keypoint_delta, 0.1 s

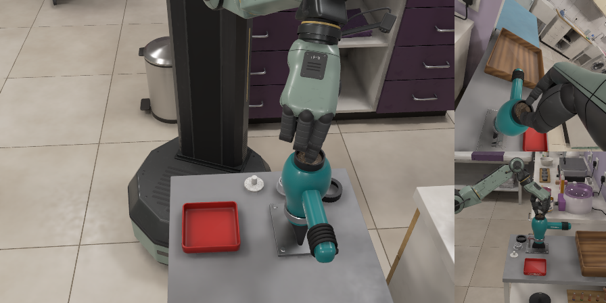R 139 516 564, 0 100 0, -27 0 -96, 8, tips 20 37 148, 21 75 150, 8 52 90, -14 48 80. Base. Camera 747, 0 68 73, 100 0 0

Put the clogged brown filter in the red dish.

R500503500498501493502501507t500505500i500494500m500500501r500500501 B500500500
